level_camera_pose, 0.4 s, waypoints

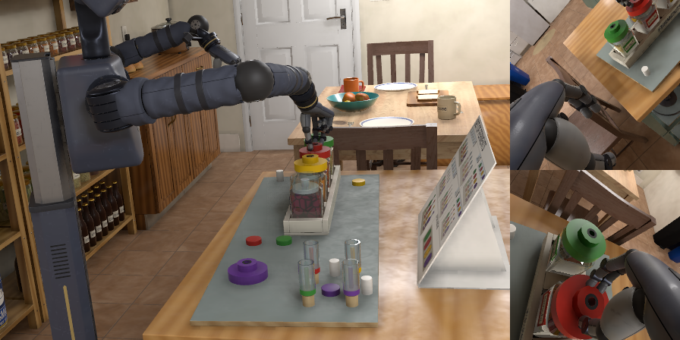R 127 500 1959, 0 100 0, 52 0 86, 36, tips 14 20 124, 25 71 125, 7 72 125, -10 42 56, -22 41 51. L -115 383 2345, 1 100 0, -89 1 45, 56, tips 16 -11 124, 23 -82 126, 6 -82 125, -10 -40 66, -21 -39 59. Base. Camera 669, -2 28 96, 100 8 0
R532625740500600500552500586036t500500500i500500500m500500500r500500500l500500500 L471596836501600500411501545056t500500500i500500500m500500500r500500500l500500500 B500500500

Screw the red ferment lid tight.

R532624740500600500543500590045t500495500i500505500m500505500r500500501l500499501 Lt501500500
